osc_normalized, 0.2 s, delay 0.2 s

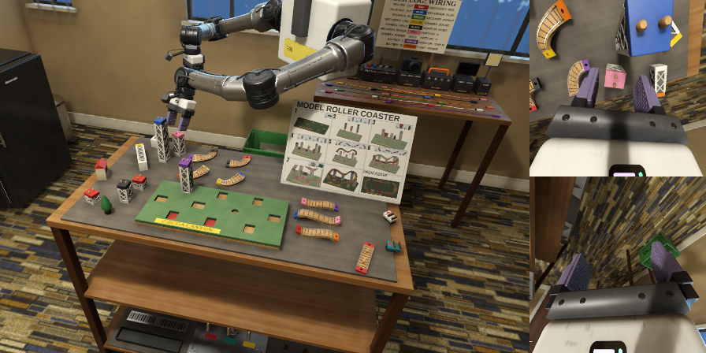R 385 -340 207, 0 0 -100, 0 -100 0, 94. L 577 -86 140, 39 13 -91, 33 -94 0, 54. Base. Camera 1006 1066 782, -48 -65 -58, -83 56 6

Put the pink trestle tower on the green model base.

[0.000, 0.000, 0.000, 0.000, 0.000, 0.000, -1.00, -0.001, 0.005, -0.019, 0.000, 0.000, 0.000, -0.16, 0.000, 0.000, 0.000]
